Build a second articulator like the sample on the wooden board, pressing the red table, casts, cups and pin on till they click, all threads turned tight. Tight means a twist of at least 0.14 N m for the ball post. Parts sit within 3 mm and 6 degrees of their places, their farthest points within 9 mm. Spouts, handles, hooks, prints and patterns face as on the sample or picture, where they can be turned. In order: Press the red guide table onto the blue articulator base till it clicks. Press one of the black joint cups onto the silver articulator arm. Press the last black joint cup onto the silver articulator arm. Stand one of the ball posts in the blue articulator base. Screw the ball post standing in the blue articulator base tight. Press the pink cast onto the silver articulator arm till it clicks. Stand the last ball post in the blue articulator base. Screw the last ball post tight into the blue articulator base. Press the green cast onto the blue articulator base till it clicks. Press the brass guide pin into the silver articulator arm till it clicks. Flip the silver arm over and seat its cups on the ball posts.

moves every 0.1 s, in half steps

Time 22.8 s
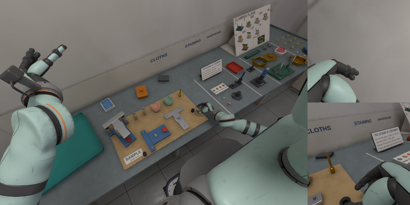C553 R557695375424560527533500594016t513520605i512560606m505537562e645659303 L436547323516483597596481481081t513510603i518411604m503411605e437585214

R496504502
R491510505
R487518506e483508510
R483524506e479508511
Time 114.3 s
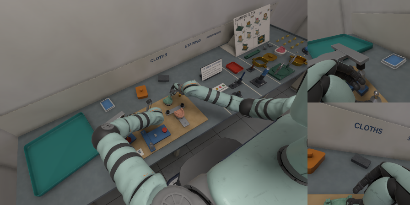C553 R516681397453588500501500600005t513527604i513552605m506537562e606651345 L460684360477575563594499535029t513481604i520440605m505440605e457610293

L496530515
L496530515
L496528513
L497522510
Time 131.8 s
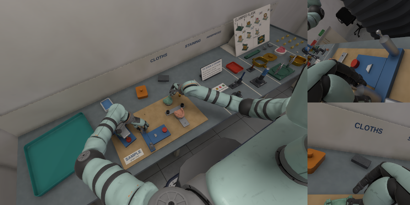C553 R516682397453588500501500600005t513527604i513552605m506537562e606652345 L471689340500600500400500503015t512473605i520446605m505445605e446617274

L507496495500606500500
L505496495500606500500e567496584
L505498495500606502500
L505498495500606502500
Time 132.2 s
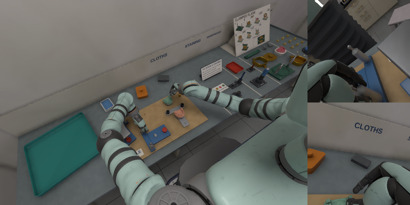C553 R516682397453588500501500600005t513527604i513552605m506537562e606652345 L472689340501600501432500574015t513474605i520447605m505446605e458617291

L503498494500606502500
L503498494500600504500t501490497i499503499m500502499
L503498494499580504500t500497499i500501500m500501500
L501498494498554502500t499500500i500499500m500499500
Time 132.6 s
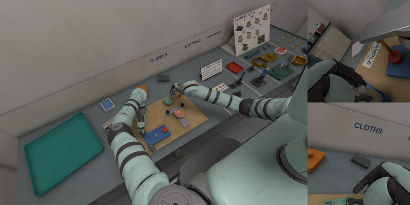C553 R516682397453588500501500600005t513527604i513552605m506537562e606652345 L472689340501600500492500600017t515476605i520446605m505447604e466617297

L501498496500528502500t498501500i500498500m500498500
Lt498501500i500498500m500497500
L500498496t498502499i500497500m500496500
Lt499502499
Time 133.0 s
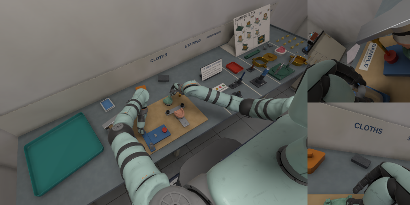C553 R516681397453588500501500600005t513527604i513552605m506537562e606652345 L472689340500600500500500600022t514478605i520444605m506444604e466617298

Lt499502499i500499500m500499500
L500496498500492500500m500501500
L500496498500472500500m500501500
L501498496500450500500
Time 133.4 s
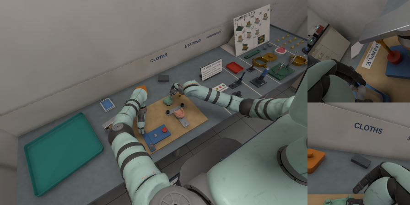C553 R516681397453588500501500600005t513527604i513552605m506537562e606652345 L472689340500600500485500599024t513480604i520443605m505443604e466617298

L500498496500424500500t499499500i500499500m500499501e487496492
L500496498500404500500
L502496498500396500500
L500496496500394500500
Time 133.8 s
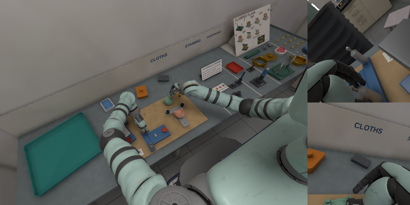C553 R516682397453588500501500600005t513527604i513552605m506537562e606652345 L472690340500600500423500564024t513479604i520442605m506442605e460617292

L500496496500396500500e440500435
L501496496500396500500
L502496498502394500500
L500496498502394500500e448492418
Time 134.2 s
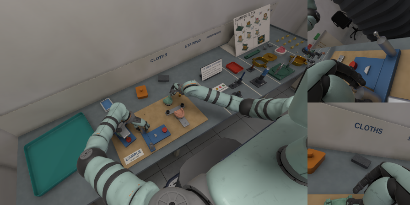C553 R516681397453588500501500600005t513527604i513552605m506537562e606652345 L472690339499600499400499499024t513479604i520442605m506442605e447617276

L500496498502396500500
L502496498502400500500
L504496498502412500500
L504496500502424500500e480454486
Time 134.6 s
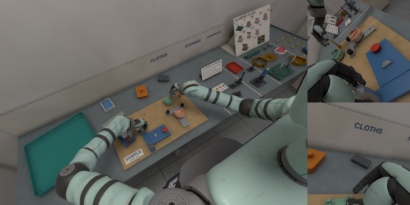C553 R516681397453588500501500600005t513527604i513552605m506537562e606651345 L471690339499600499433498426024t513479604i520442605m506442606e439612263

L504498498502432500500e488462497
L508496497500436498500e495510474
L508496499500436498500e506562453
L500496500502430500500e516580454
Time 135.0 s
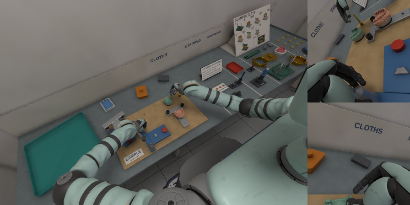C553 R516681397453588500501500600005t513527604i513552605m506537562e606652345 L472690339501600498476499403024t513479604i520442605m506442606e438613257

L498496498502416502500
L500498498500402502500t500497500i500502500m500503500
L500496502500394502500t500495500i500504500m500501500
L500496502500396504500i500505500
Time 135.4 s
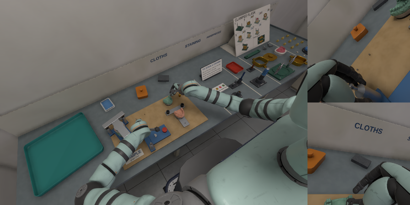C553 R516681397453588500501500600005t513527604i513552605m506537562e606652345 L472689339502600500548499412020t513476604i520444605m506443606e445631253

L502498500500416504500t500496500i500499500e554560528
L502498498500440502500t501500500i500501500m500501500
L502498498498468502500t501495498i499503499m500504498
L501498496498494502500t501490497i499506499m500506498
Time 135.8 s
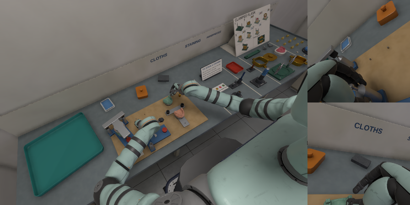C553 R516681397453588500501500600005t513527604i513552605m506537562e606651345 L472689340501600500577499436017t513475604i520445605m506445605e454641258

L500498498500520502500t501487496i499507498m500507497
L500498498500546500500
L502498498500574500500
L502498498500596500500m499504499
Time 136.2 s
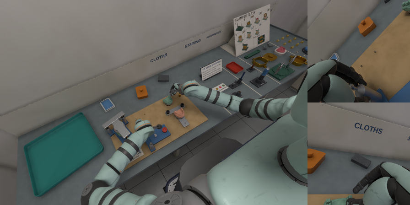C553 R516681397453588500501500600005t513527604i513552605m506537562e606651345 L472689340500600500552500414015t513474604i520446605m506446604e448634254

L502498498500606498500e445414493
L504498498498604498500
L504498498500590498500
L504498498502574498500e481420543
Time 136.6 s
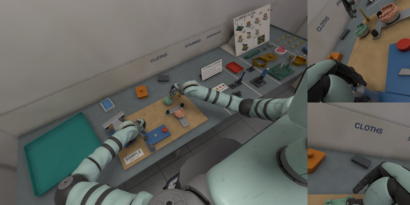C553 R516682397453588500501500600005t513527604i513552605m506537562e606652345 L472690339500600500473500404015t512473604i520446605m504446605e438616256

L502498498500566498500
L500496498498564500500e502472536
L502496500500566502500e511530507
L504498498502570500500
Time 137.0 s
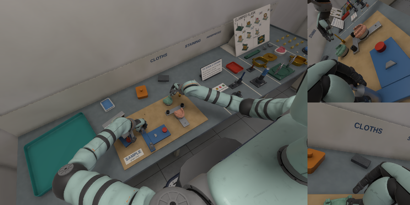C553 R516682397453588500501500600005t513527604i513552605m506537562e606652345 L471689340499600499435499424015t513473604i520446605m504446605e438610262

L504498498500580498500
L504498498500594498500
L504496498500604498500
L506496497500606500500
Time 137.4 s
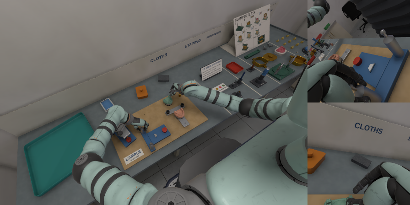C553 R516682397453588500501500600005t513527604i513552605m506537562e606652345 L471690340501600500400501493015t512473604i520446605m504446605e444617272

L506498497500604502500
L506496497500606502500e563496587
L505496495500606502500
L503498496500604502500
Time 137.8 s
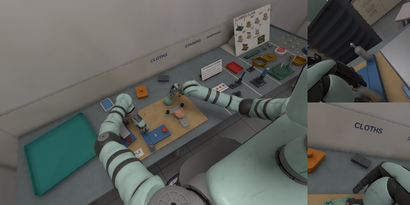C553 R516682397453588500501500600005t513527604i513552605m506537562e606652345 L471690340501600501426500567015t513475604i520447605m505447605e457617289

L503498496500604502500
L503496496500606502500t500489497i499504499
L503496496498590502500t500495499i500502500m500501500e533494526
L503498496500568502500t499500500i500499500m500499500
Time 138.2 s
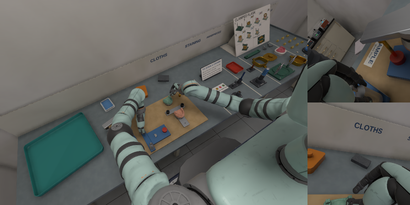C553 R516682397453588500501500600005t513527604i513552605m506537562e606652345 L472689340501600500487501599016t514476604i520447605m505447605e466617297

L501498496500540502500t499501500m500498500
L501498496500514502500t499501500i500498500m500498500
Lt499501500i500498500m500497500
L500496496500500502500m500498500
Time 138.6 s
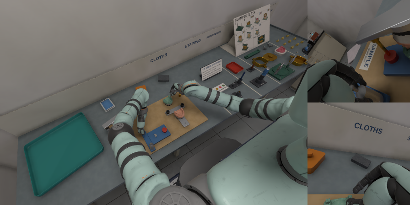C553 R516681397453588500501500600005t513527604i513552605m506537562e606652345 L472690340501600500499500600021t513478605i520445605m505444605e466617298

Lt499500499
hold
L502498498500484502500t499499499
L502498498500462500500
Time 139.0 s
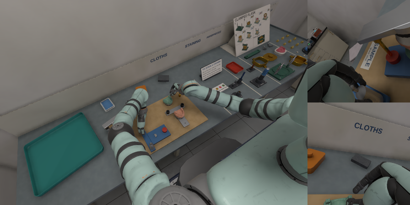C553 R516681397453588500501500600005t513527604i513552605m506537562e606652345 L472690340500600499490501600022t512479604i520444605m505444605e466617298

L500496498500436500500
L500496496500410500500t500499500
L500498496500398500500
L500498496500396500500
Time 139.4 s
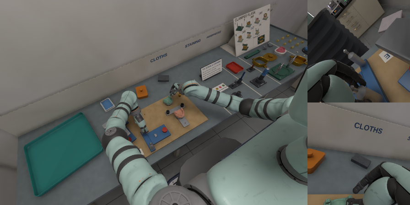C553 R516682397453588500501500600005t513527604i513552605m506537562e606652345 L472690340500600499430501571022t512478604i520444605m505444605e461617294

L500496496500396500500t501499500e440498441
L500496496502396500500
L501496496502396500500
L502496498500394500500
